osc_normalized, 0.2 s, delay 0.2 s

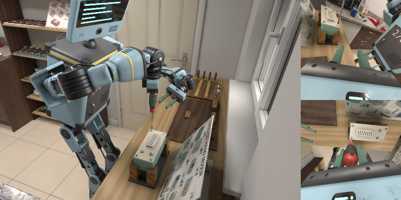R 472 -168 301, 2 2 -100, 29 -96 -1, 33. L 476 24 183, -46 -81 -36, -88 40 24, 42. Base. Camera 714 -910 760, -28 82 -50, 94 33 2

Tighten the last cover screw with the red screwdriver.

[-0.008, 0.004, 0.001, 0.002, -0.007, 0.683, 0.99, 0.000, 0.000, 0.000, 0.000, 0.000, 0.000, 0.23, 0.000, 0.000, 0.000]
